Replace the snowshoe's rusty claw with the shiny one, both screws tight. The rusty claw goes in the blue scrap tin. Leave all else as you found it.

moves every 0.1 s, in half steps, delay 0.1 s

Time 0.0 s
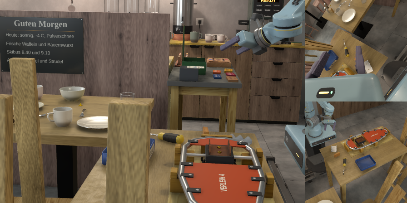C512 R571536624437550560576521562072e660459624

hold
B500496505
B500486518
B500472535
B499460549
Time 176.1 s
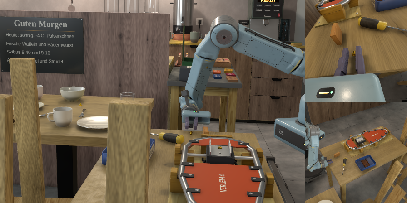C512 R535605633490523403400500510018e565520655

hold
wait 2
R502502501
R502504501
R503508499
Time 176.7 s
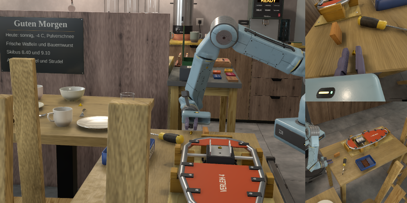C512 R535605633490523403401500510018e565520655

R503510499
R504510502
R502510501
R502512501
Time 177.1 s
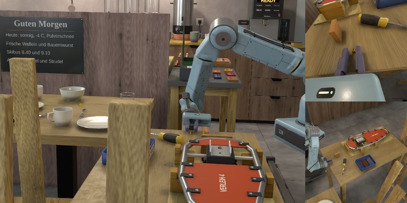C512 R535608633490523403401500510018e564522656

R501512498
R500510500
R500500500
hold
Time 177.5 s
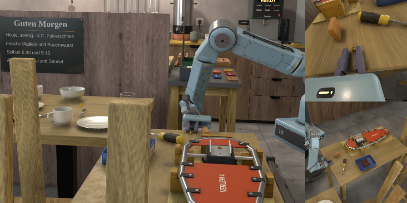C512 R535609633490523403401500510018e563523656

hold
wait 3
R501500498500498500496
R504500497
hold
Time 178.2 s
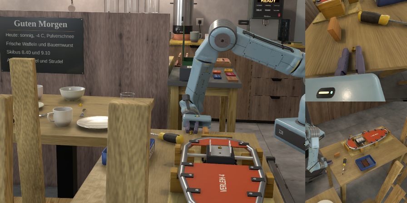C512 R536609633491523403400500509014e564523656

hold
hold
hold
hold
R500500500500500500486
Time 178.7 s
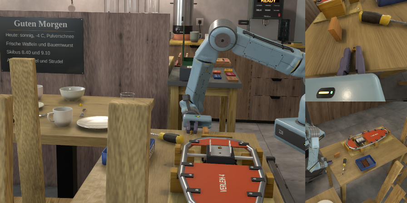C512 R536609633491523403400500509014e564523656

hold
hold
hold
hold
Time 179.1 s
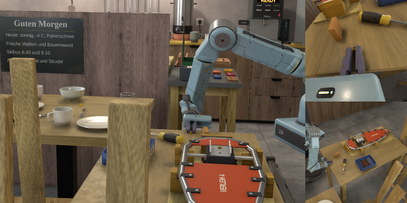C512 R536609633491523403400500509009e564523656

hold
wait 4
R500492500
R500478500
R503454490505498507500
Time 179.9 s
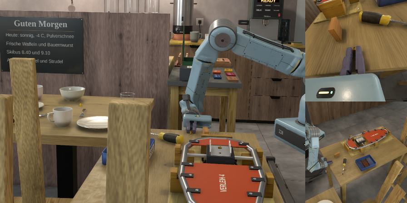C512 R536608633491523403400500509009e564522656

R504432471512496520500
R506422454521486542500
R506426445533474566500
R505442442542464580500
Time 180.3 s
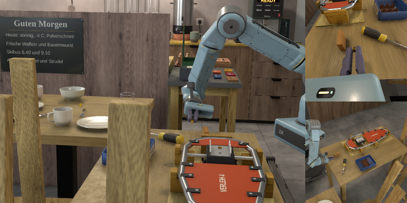C512 R537593626492533406403476500009e575503646

R508456437547458584500e572428425
R506472436545452584500e569444427
R508482437543446578500e561456437
R505490442541442573500
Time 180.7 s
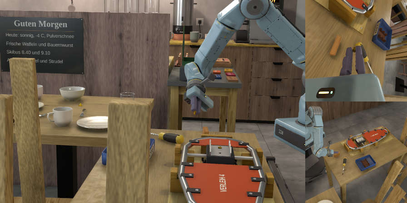C512 R538585613493555416436433462009e586492634

R506494440541436570500
R507498443538432566500
R506498445538428562500
R506498445537422559500
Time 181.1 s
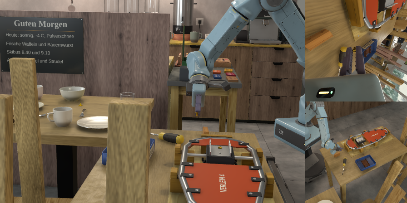C512 R540584599494575435512435425009e599485622

R507498443537418555500e536494460
R506498445534416551500e532498460
R506496445533414546500
R506496445533410541500
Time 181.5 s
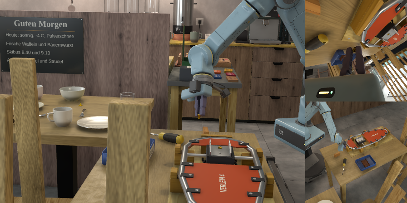C512 R541583589496587451571468437009e605484616

R506498445531408536500
R506496445528406530500e512512468
R507496443527402527500e510516467
R508496441526404524500e506516470
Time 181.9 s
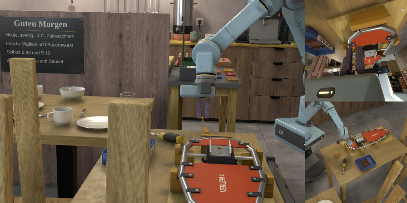C512 R543582575498596472600504508009e608487607

R506496440523404521500e501518471
R506494436523398516500e494522472
R507494434520398513500e491528473
R509494430518398509500e488532471
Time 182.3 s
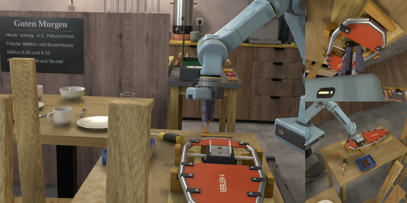C512 R544581563499599486573510568009e608490603

R510496422515396505500e484538469
R509502417513400505500e472544475
R508512414510406503500e457554483
R506524427506428501500e452556489
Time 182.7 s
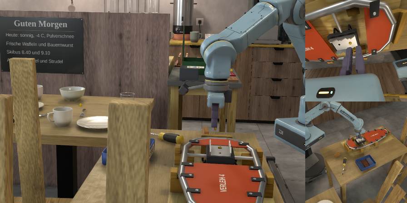C512 R547581544500600498495502600009e602501596

R504536444503456499500e459554488
R503536459500480500500e472544488
R501524476
R502512487
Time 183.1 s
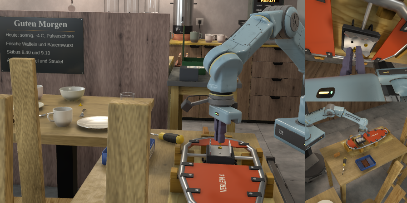C512 R548587533500600500466500594009e596510594

R500506496500500500500
R500502500
hold
hold
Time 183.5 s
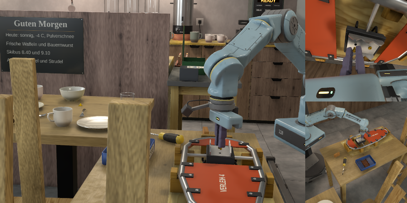C512 R548589532500600500466500594009e596512593

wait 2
R499504502
R498508504
R499510502
R499510502
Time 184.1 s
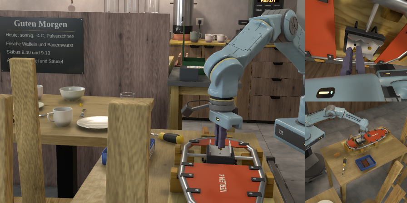C512 R548590532500600500466500594009e595512593

R500510500
R500510500
R500510500
R500510500
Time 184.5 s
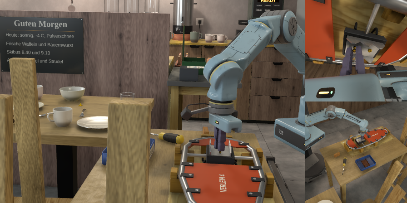C512 R548592532500600500466500594009e595512593

R500510500
R500510500
R500500500
hold
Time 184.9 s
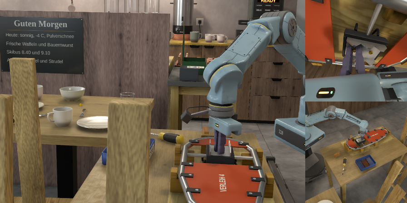C512 R548593532500600500466500594009e595513593

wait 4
R500500500500502500500
R500500500500512500500
R501500503500530500500
R501500503500562500500
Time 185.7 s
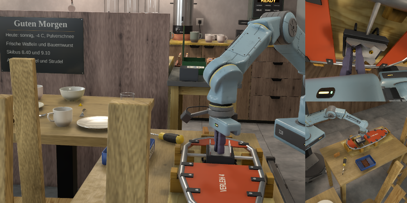C512 R548593532500600500473500596009e595513592

R503500504500592500500
R504500505500606500500
R504500505500610500500
R505500503500610500500
